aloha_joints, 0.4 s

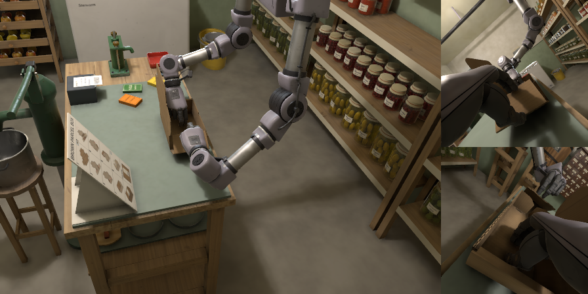R joints -3 -3 77 -146 79 82, 333 -47 829, -3 -1 -100, -1 100 -1, 26, tips 15 28 124, 22 69 125, 5 68 124, -11 41 64, -27 38 58. L joints 3 16 51 -88 94 53, 333 161 883, -2 -65 -76, 2 76 -65, 54, tips 15 -15 125, 24 -82 125, 5 -86 125, -11 -40 65, -27 -38 58. Torso joints 620. Base. Camera 589 1114 1726, -26 -71 -66, -95 30 6
[0.045, 0.279, 0.890, -1.544, 1.637, 0.932, 0.56, 0.015, -0.015, 0.125, 0.024, -0.082, 0.125, 0.005, -0.086, 0.125, -0.011, -0.040, 0.065, -0.027, -0.038, 0.058, -0.048, -0.051, 1.352, -2.543, 1.380, 1.428, 0.27, 0.015, 0.028, 0.124, 0.022, 0.069, 0.125, 0.005, 0.068, 0.124, -0.011, 0.041, 0.064, -0.027, 0.038, 0.058, 0.620, 0.000, 0.000, 0.000]

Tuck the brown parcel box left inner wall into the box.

[0.051, 0.215, 0.859, -1.545, 1.635, 0.911, 0.40, 0.015, -0.024, 0.124, 0.023, -0.073, 0.125, 0.005, -0.079, 0.125, -0.011, -0.041, 0.062, -0.027, -0.039, 0.056, -0.051, -0.048, 1.333, -2.555, 1.361, 1.419, 0.32, 0.015, 0.024, 0.125, 0.022, 0.070, 0.126, 0.005, 0.070, 0.125, -0.011, 0.041, 0.063, -0.027, 0.038, 0.058, 0.619, 0.000, 0.000, 0.000]
